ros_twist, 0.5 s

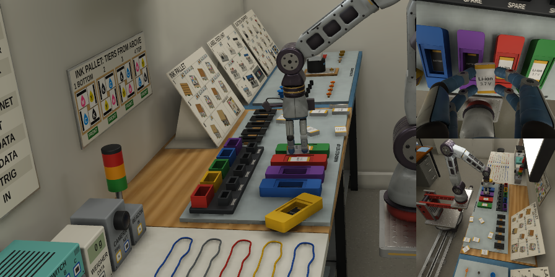R 638 -6 898, -1 -1 -100, 12 -99 1, 32, tips 18 -24 146, 18 24 146, -18 24 146, -18 -24 146. Base. Camera 406 1586 1506, 28 -90 -33, -96 -26 -11

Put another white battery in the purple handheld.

twist: {linear: {x: 0.005, y: 0.052, z: -0.058}, angular: {x: 0.00, y: -0.01, z: -0.12}}
gripper: {position: 0.017}
thumb: {thumb_x: 0.000, thumb_y: 0.000, thumb_z: 0.000}
index: {index_x: 0.000, index_y: 0.000, index_z: 0.000}
middle: {middle_x: 0.000, middle_y: 0.000, middle_z: 0.000}
ring: {ring_x: 0.000, ring_y: 0.000, ring_z: 0.000}
cmd_vel: {linear: {x: 0.000, y: 0.000}, angular: {z: 0.000}}
